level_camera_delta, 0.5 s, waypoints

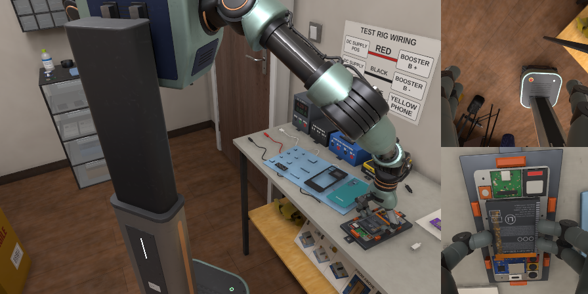R 425 749 701, 0 100 0, -42 0 91, 49, tips 0 -34 132, 12 32 132, -12 32 132. L -235 524 1420, 0 100 0, 89 0 -45, 126, tips 0 75 145, 12 -74 147, -12 -74 147. Base. Camera 775, -3 54 84, 100 6 0

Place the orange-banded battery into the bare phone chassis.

R500504500500500500485t500503499i500496498m500498500 L500500500500500500500 B500500500
